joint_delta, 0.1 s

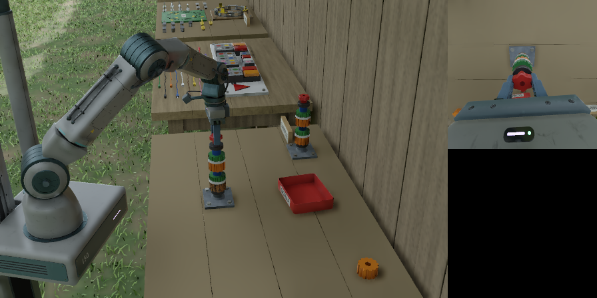R joints -31 43 38 86 -29 61 -127, 382 477 235, 0 0 -100, -40 92 0, 37. Torso joints 593. Base. Camera 787 -1048 1006, -21 86 -46, 97 23 -3

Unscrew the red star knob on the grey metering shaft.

R502499501502501496499517 B500500500
